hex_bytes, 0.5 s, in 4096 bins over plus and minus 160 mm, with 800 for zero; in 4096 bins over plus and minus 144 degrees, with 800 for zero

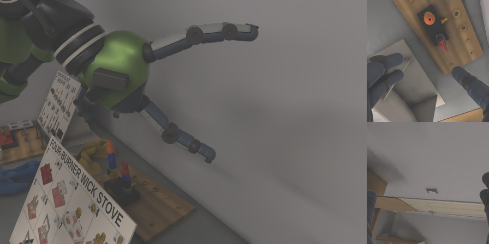R 43 91 303, 97 24 -2, 24 -97 0, 126, tips 0 -75 146, 12 74 147, -12 74 147. L -227 268 723, 4 100 -2, 99 -4 11, 60, tips 0 39 145, 12 -38 147, -12 -38 146. Base. Camera 562, 0 37 93, 100 0 0

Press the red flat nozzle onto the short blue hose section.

8017FF8048008008000008008008008008008008008008007F77FF7F680080080085E800800800800800800800800800800800800
